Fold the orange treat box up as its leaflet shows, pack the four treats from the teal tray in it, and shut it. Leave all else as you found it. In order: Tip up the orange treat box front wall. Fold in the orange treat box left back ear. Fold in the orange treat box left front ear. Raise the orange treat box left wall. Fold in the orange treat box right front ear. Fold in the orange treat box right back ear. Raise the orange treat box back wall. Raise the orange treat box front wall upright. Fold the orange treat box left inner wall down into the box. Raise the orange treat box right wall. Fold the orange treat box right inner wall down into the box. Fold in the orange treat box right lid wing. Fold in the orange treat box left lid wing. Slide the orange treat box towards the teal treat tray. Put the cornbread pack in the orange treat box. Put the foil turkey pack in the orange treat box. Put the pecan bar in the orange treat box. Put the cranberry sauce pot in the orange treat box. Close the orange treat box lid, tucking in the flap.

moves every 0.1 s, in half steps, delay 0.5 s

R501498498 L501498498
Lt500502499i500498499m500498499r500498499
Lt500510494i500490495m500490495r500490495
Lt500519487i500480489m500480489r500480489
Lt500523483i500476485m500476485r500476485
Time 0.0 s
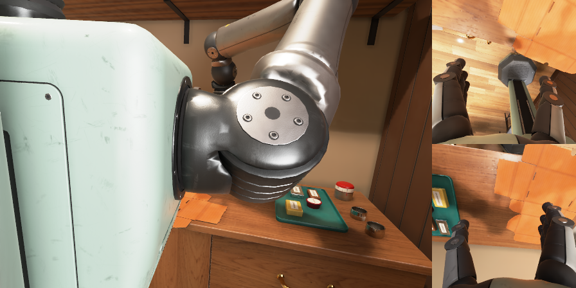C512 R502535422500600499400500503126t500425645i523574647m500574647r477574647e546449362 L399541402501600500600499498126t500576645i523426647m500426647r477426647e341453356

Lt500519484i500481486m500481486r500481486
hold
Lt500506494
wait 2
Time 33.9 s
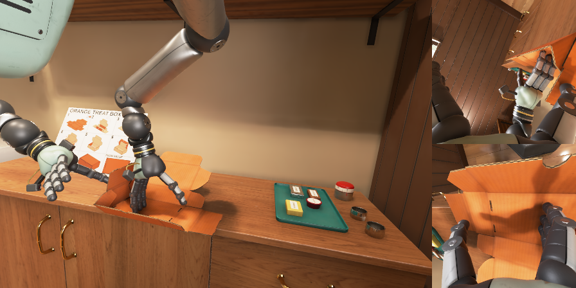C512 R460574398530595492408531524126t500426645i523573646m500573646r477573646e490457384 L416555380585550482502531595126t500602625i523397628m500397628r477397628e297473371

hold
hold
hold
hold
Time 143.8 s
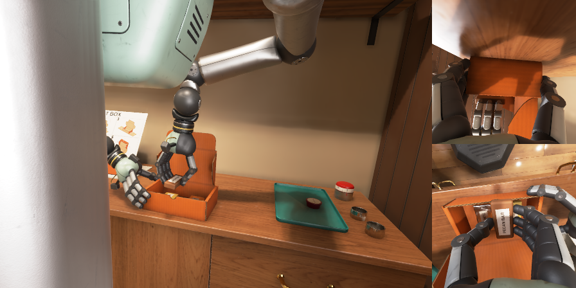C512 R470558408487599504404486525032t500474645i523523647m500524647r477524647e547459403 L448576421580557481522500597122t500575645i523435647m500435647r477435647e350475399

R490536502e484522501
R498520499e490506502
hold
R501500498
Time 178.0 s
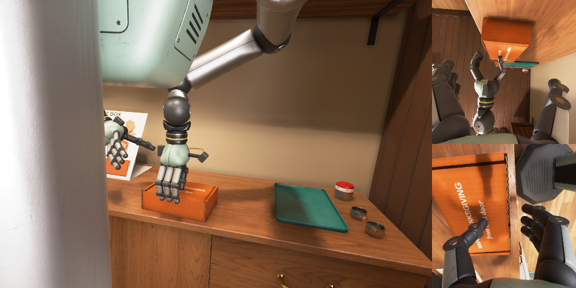C512 R471565401500600501473501404060t500461644i523539647m500538647r477539646e532452408 L436546424580557482522500597126t500589636i523413639m500413638r477412638e334456392

Rt500496501
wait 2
R501496498t500494501i500501499m500503500r500502500
R502480496t500489501i500505499m500506500r500505500 L503500499
R501446494t500489500i500508500m500509500r500508500
R498414486t500490500i500511500m500511500r500510500
R496394473t500491499i500511500m500511500r500511500e505426496
R494386465t500490500i500512500m500511500r500512500
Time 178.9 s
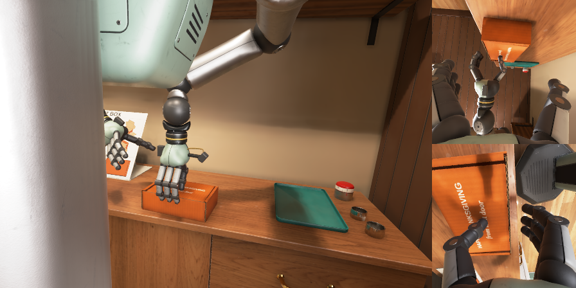C512 R471565401501600501473501404061t500460645i523539647m500538647r477539646e531451408 L436546424580557482523500597126t500589636i523413639m500413638r477412638e334456392

R494408468t500489500i500511500m500511500r500512500
R496438478t500488500i500511500m500512500r500512500
R499470488t500489500i500511500m500512500r500511500
R502490496t500490500i500511500m500511500r500511500
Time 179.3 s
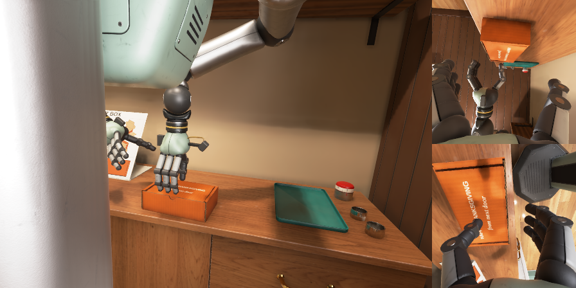C512 R471551399500600500473500404083t500448645i523549647m500549647r477548647e534440407 L436546424580557482523500597126t500589636i523413639m500413638r477412638e334456392

Rt500493501i500509500m500508500r500509500
hold
Rt500495499m500502500
Rt500497499
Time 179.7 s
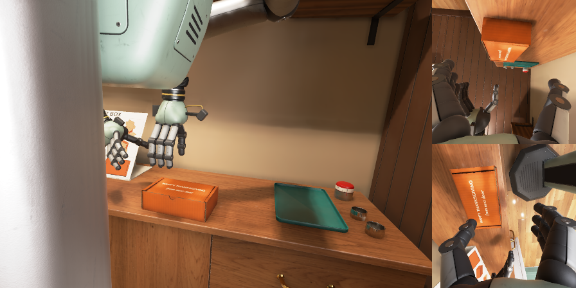C512 R469534394500600500473500404110t500436645i523563647m500563647r477563647e534430406 L436546424580557482522500597126t500589636i523413639m500413638r477412638e334457392

hold
hold
hold
hold
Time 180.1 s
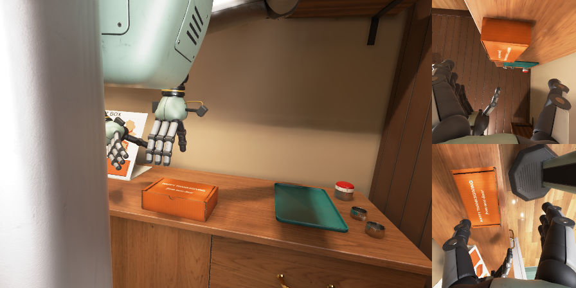C512 R469533394500600500473500404126t500427646i523574647m500574647r477574647e534430406 L436546424580557482523500597126t500589636i523413639m500413638r477412638e334457392

hold
hold
hold
hold
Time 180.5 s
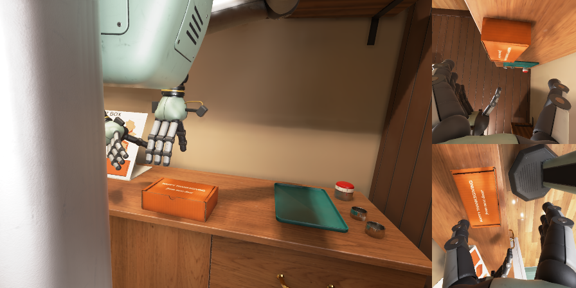C512 R469533394500600500473500404126t500425645i523574647m500574647r477574647e534430406 L436546424580557482522500597126t500589636i523413639m500413638r477412638e334457392

hold
hold
hold
hold
